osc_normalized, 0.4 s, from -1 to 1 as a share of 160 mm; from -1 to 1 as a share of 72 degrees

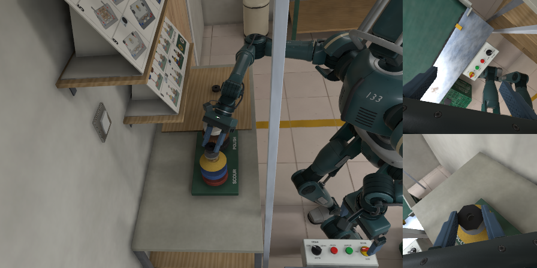R 616 -88 1009, 57 41 -71, 58 -82 0, 40. L 349 361 1012, 0 0 -100, 0 -100 0, 110. Base. Camera 781 654 1906, -13 -66 -74, -94 31 -12

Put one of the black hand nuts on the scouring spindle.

[-0.001, 0.002, -0.042, -0.006, 0.002, 0.002, -0.05, 0.000, 0.000, 0.000, 0.000, 0.000, 0.000, -1.00, 0.000, 0.000, 0.000]
